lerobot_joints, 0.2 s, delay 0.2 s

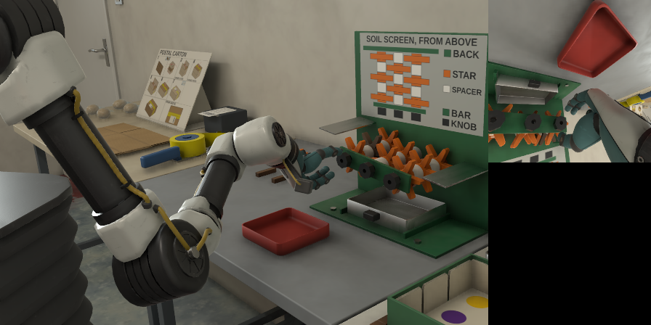R joints 5 23 104 3 -50 -118, 549 -431 134, 82 -58 0, 31 44 -84, 44, tips 15 17 124, 24 75 126, 6 77 125, -10 40 66, -22 39 59. Torso joints 365. Base. Camera -494 -660 480, 89 35 -30, 34 -94 -8
{"j1.pos": 5.3, "j2.pos": 22.8, "j3.pos": 103.6, "j4.pos": 2.8, "j5.pos": -50.1, "j6.pos": -117.8, "grip.pos": 45, "thumb_x.pos": 15.2, "thumb_y.pos": 17.3, "thumb_z.pos": 124.5, "index_x.pos": 23.6, "index_y.pos": 75.2, "index_z.pos": 125.7, "middle_x.pos": 6.0, "middle_y.pos": 76.5, "middle_z.pos": 125.4, "ring_x.pos": -9.8, "ring_y.pos": 39.8, "ring_z.pos": 66.0, "little_x.pos": -21.7, "little_y.pos": 38.8, "little_z.pos": 59.3, "t1.pos": 365.0, "forward.pos": 0.0, "left.pos": 0.0, "turn_left.pos": 0.0}

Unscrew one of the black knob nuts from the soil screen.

{"j1.pos": 7.4, "j2.pos": 24.4, "j3.pos": 99.8, "j4.pos": 6.3, "j5.pos": -47.0, "j6.pos": -117.1, "grip.pos": 40, "thumb_x.pos": 15.2, "thumb_y.pos": 19.6, "thumb_z.pos": 124.2, "index_x.pos": 23.6, "index_y.pos": 74.7, "index_z.pos": 125.5, "middle_x.pos": 6.5, "middle_y.pos": 74.2, "middle_z.pos": 125.2, "ring_x.pos": -9.8, "ring_y.pos": 40.4, "ring_z.pos": 66.2, "little_x.pos": -20.7, "little_y.pos": 38.8, "little_z.pos": 59.3, "t1.pos": 365.0, "forward.pos": 0.2, "left.pos": 0.0, "turn_left.pos": 0.0}
